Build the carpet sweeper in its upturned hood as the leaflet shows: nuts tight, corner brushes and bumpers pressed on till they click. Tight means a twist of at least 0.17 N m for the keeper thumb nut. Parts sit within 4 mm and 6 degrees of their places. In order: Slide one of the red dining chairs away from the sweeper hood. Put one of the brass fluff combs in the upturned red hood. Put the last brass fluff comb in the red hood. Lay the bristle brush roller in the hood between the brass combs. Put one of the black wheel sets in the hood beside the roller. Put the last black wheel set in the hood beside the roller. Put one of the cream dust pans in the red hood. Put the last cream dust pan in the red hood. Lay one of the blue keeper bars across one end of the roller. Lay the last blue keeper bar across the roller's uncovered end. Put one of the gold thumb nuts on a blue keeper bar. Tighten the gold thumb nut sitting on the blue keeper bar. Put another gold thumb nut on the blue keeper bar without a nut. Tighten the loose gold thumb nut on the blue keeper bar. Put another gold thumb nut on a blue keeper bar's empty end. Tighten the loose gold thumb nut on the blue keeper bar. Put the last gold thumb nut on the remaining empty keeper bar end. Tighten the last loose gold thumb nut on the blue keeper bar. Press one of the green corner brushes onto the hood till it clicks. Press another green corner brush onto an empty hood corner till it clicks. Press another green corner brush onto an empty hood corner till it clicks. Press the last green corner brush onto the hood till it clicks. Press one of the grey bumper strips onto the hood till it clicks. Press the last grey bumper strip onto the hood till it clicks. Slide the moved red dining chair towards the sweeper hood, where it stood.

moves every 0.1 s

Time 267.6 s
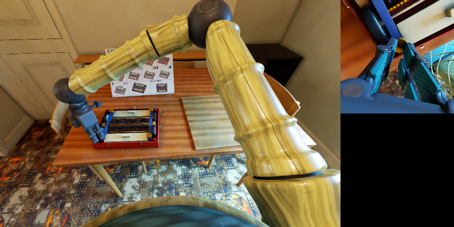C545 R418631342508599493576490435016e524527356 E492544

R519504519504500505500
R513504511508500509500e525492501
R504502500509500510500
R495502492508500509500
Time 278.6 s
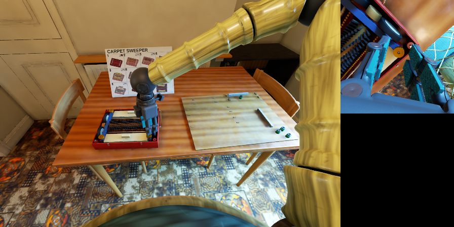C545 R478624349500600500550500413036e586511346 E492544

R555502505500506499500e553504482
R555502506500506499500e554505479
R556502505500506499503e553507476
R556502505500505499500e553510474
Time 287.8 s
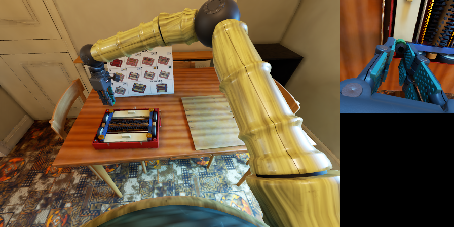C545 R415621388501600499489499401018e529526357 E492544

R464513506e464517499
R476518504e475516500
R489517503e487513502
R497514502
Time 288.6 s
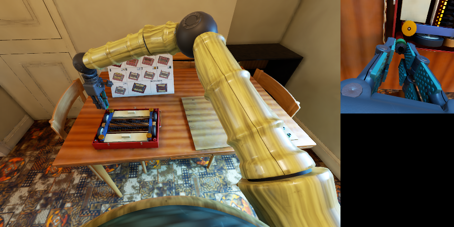C545 R406629390500600500488500401018e516534357 E492544

hold
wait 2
R500502499
R500504499
R500505500
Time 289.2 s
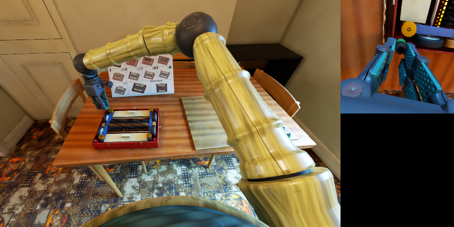C545 R406630390500600500488500401018e516534357 E492544

R499505500
R499506500
R500506500
R500505500
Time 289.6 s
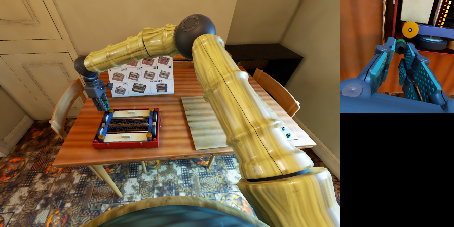C545 R406632390500600500488500401018e516536357 E492544

R500505500
R500505500
R500505499
R501504499
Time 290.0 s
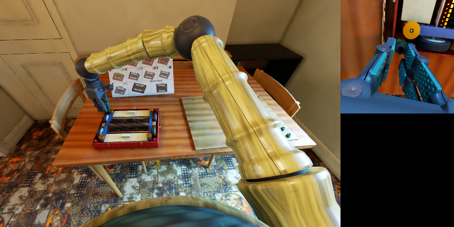C545 R406634390500600500488500401018e515536357 E492544

hold
hold
R502501499
R502503499500500499500
R502505499
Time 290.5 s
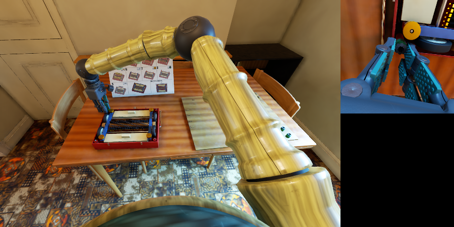C545 R406635390500600500488500401018e515537357 E492544

R502507499e501505502
Re502506503
hold
R502504499
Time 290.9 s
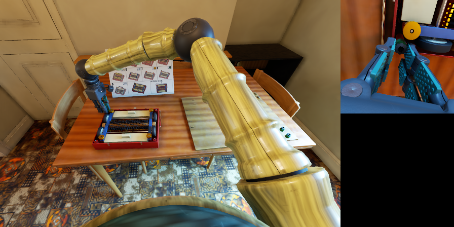C545 R406636390501600500488501401018e515538358 E492544

R502500499
R502498499
R502497499
hold
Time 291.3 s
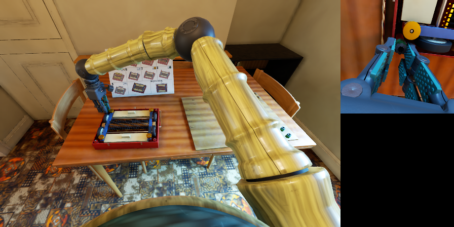C545 R406635389500600500488500401018e516537358 E492544

R502497499
hold
hold
R502502499
R502506499
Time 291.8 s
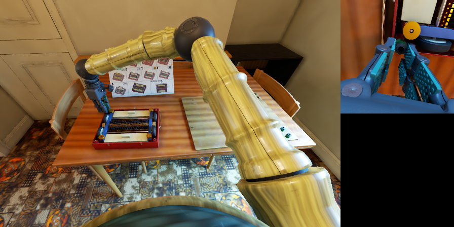C545 R406635390500600500488500401018e515537358 E492544

R502509499
R502511499
R503511499
R503510499
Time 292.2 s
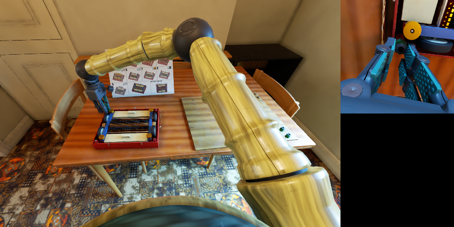C545 R406636390501600501488501401018e514538358 E492544

R503506499
R503501499
R503497499
R502495499
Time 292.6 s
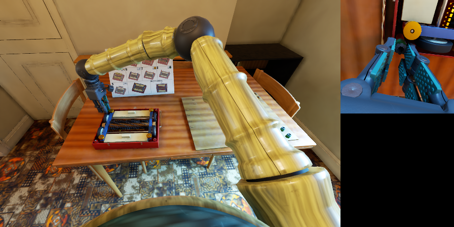C545 R406636389500600500488500401018e515537357 E492544

Re503501501
hold
hold
R501499499500500500500
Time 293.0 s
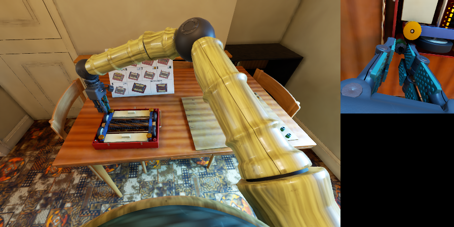C545 R406636389500600500488500401018e516537358 E492544

hold
hold
hold
R500499500
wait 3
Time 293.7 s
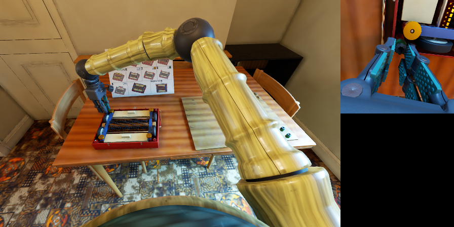C545 R406636390500600500488500401018e515538358 E492544

R500499499500500500510
R500499499500500500507
hold
hold
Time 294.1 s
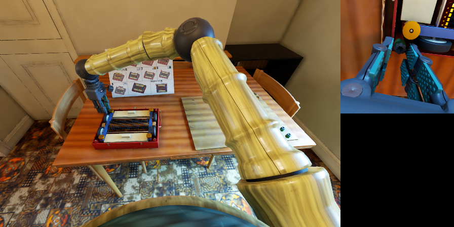C545 R406635389500600500488500401025e515537358 E492544

hold
R501493500
R503483500500501500500
R512476501500503500500
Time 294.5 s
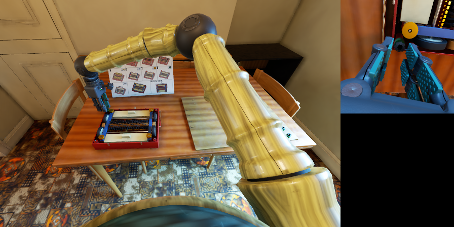C545 R407631390500600500487500401025e516535357 E492544

R524474504500504500503e524482500
R537480507500504500500e535483502
R548489509500504500503e543485503
R553496509499504500500e546488503
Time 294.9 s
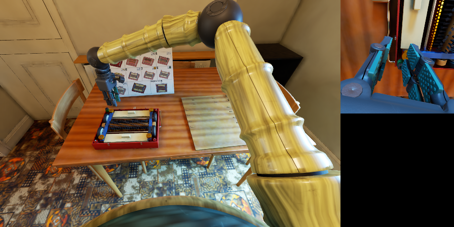C545 R424624393500600501481501402029e531527358 E492544

R554499510499505500500e547491502
R554502510499505499500e546494501
R554502510500504499503e545494499
R554501510500504499500e545494497
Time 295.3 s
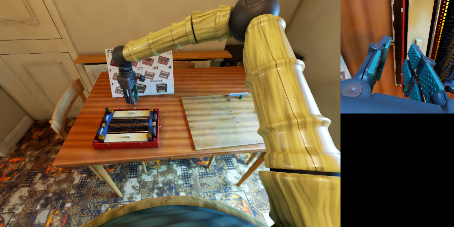C545 R448624398500600501474501403032e552524358 E492544

R554501509499504500500e545496496
R554501509499504500500e544497495
R554501510500504499500e543498493
R553501510500505499500e542499492
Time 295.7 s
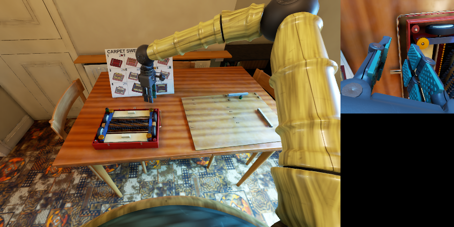C545 R472625403500600500468500405032e572522356 E492544

R554502510500505499504e542501491
R554501510500504500500e542500489
R554501510500504500500e540501488
R553501509500504499500e539502487
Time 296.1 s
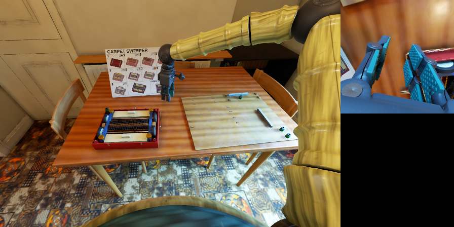C545 R496625407500600500462500408036e591523352 E492544

R553502509500504499500e538504486
R554501510500505499500e537504485
R554501510499505499503e536505485
R553501510499504500500e535506484
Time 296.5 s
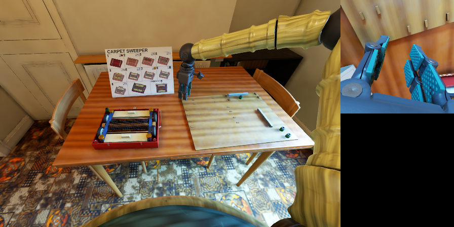C545 R520626412500600500455500411039e608525345 E492544

R554502510500504500500e534507483
R554501510500504499500e532507483
R554500510500505499503e530507483
R553501509500505499500e529508483
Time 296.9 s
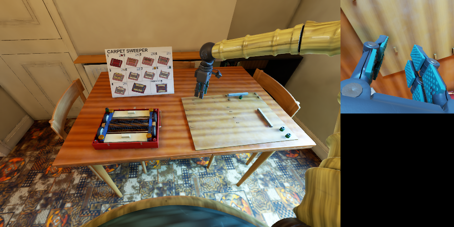C545 R544626417500600500449500414042e623528338 E492544

R553501509500504499500e528510483
R554502510500504499500
R554502510500504500500
R553500510500505500500e523510483
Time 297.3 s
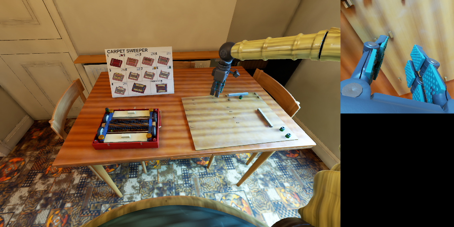C545 R568627422499600500444499417042e635532330 E492544

R553500509500505499504e522511484
R554501510501504499500e519510486
R554502510500504499503e517510487
R553502509500504499500e515511488
